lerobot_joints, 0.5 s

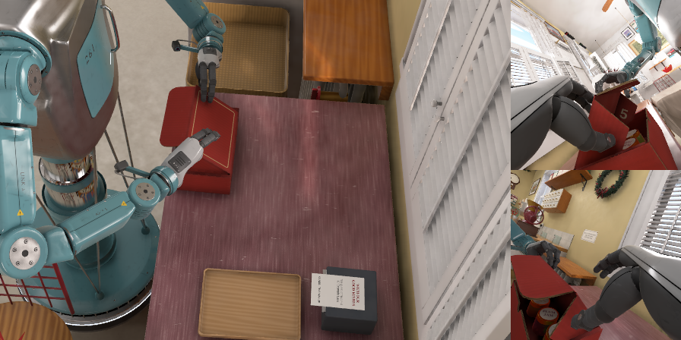R joints 12 55 -50 116 -33 9 92, 353 -84 937, 15 70 -70, 62 48 62, 81, tips 15 -2 124, 21 94 126, 4 94 125. L joints 17 46 -51 85 -20 54 61, 342 109 892, 6 -83 -56, -21 53 -82, 52, tips 15 -14 125, 21 -83 126, 4 -79 125. Torso joints 380. Base. Camera 513 -1057 2224, -1 59 -81, 99 11 6
{"right_j1.pos": 11.6, "right_j2.pos": 54.6, "right_j3.pos": -50.3, "right_j4.pos": 116.0, "right_j5.pos": -33.3, "right_j6.pos": 8.7, "right_j7.pos": 92.0, "right_grip.pos": 84, "right_thumb_x.pos": 14.8, "right_thumb_y.pos": -1.5, "right_thumb_z.pos": 124.5, "right_index_x.pos": 21.5, "right_index_y.pos": 94.3, "right_index_z.pos": 125.5, "right_middle_x.pos": 3.8, "right_middle_y.pos": 94.1, "right_middle_z.pos": 125.0, "left_j1.pos": 16.8, "left_j2.pos": 45.6, "left_j3.pos": -51.3, "left_j4.pos": 84.9, "left_j5.pos": -20.4, "left_j6.pos": 54.5, "left_j7.pos": 60.7, "left_grip.pos": 54, "left_thumb_x.pos": 15.4, "left_thumb_y.pos": -13.6, "left_thumb_z.pos": 124.6, "left_index_x.pos": 20.7, "left_index_y.pos": -82.8, "left_index_z.pos": 125.6, "left_middle_x.pos": 4.0, "left_middle_y.pos": -78.9, "left_middle_z.pos": 125.2, "t1.pos": 379.9, "forward.pos": 0.0, "left.pos": 0.0, "turn_left.pos": 0.0}

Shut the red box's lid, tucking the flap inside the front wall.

{"right_j1.pos": 32.5, "right_j2.pos": 50.5, "right_j3.pos": -71.2, "right_j4.pos": 141.2, "right_j5.pos": -3.7, "right_j6.pos": -65.1, "right_j7.pos": 88.6, "right_grip.pos": 84, "right_thumb_x.pos": 15.0, "right_thumb_y.pos": -1.4, "right_thumb_z.pos": 124.5, "right_index_x.pos": 21.4, "right_index_y.pos": 95.1, "right_index_z.pos": 125.5, "right_middle_x.pos": 3.8, "right_middle_y.pos": 95.7, "right_middle_z.pos": 125.0, "left_j1.pos": 16.8, "left_j2.pos": 45.5, "left_j3.pos": -51.3, "left_j4.pos": 84.8, "left_j5.pos": -20.4, "left_j6.pos": 54.5, "left_j7.pos": 60.6, "left_grip.pos": 52, "left_thumb_x.pos": 15.7, "left_thumb_y.pos": -14.8, "left_thumb_z.pos": 124.6, "left_index_x.pos": 20.8, "left_index_y.pos": -79.9, "left_index_z.pos": 125.5, "left_middle_x.pos": 3.9, "left_middle_y.pos": -78.2, "left_middle_z.pos": 125.1, "t1.pos": 380.1, "forward.pos": 0.0, "left.pos": 0.0, "turn_left.pos": 0.0}
